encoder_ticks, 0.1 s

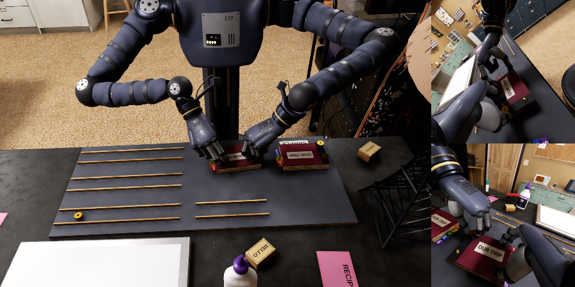R joints 53 39 -68 123 32 -66 80, 483 -15 813, 2 44 -90, 99 13 9, 47, tips 15 16 124, 24 78 125, 6 78 125, -10 40 66, -21 39 59. L joints 85 45 -95 103 103 -49 -30, 496 86 814, 0 0 -100, -16 99 0, 12, tips 17 -33 124, 24 -60 126, 6 -60 125, -10 -41 57, -22 -41 52. Torso joints 571. Base. Camera 1180 -25 1491, -74 -1 -68, 2 100 -4
2650,2493,1271,3453,2410,1299,2958,47,15,16,124,24,78,125,6,78,125,-10,40,66,-21,39,59,3016,2556,972,3216,3215,1485,1706,12,17,-33,124,24,-60,126,6,-60,125,-10,-41,57,-22,-41,52,571,0,0,2048

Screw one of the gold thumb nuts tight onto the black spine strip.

2637,2493,1263,3447,2387,1307,2961,52,7,12,124,24,78,125,6,78,125,-10,40,66,-21,39,59,3015,2557,972,3215,3213,1486,1709,0,15,-42,121,23,-55,124,6,-57,123,-10,-41,57,-22,-42,51,571,0,0,2048
